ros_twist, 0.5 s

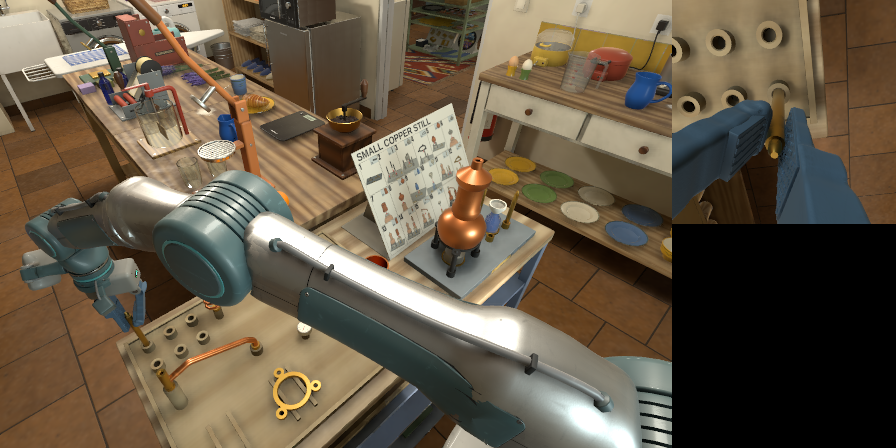R 761 200 110, 0 0 -100, 54 84 -1, 11. Base. Camera 148 234 738, 52 -55 -66, -74 -67 -3

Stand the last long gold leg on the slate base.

twist: {linear: {x: -0.001, y: -0.001, z: 0.055}, angular: {x: 0.00, y: 0.00, z: 0.00}}
gripper: {position: 0.000}
cmd_vel: {linear: {x: 0.000, y: 0.000}, angular: {z: 0.000}}
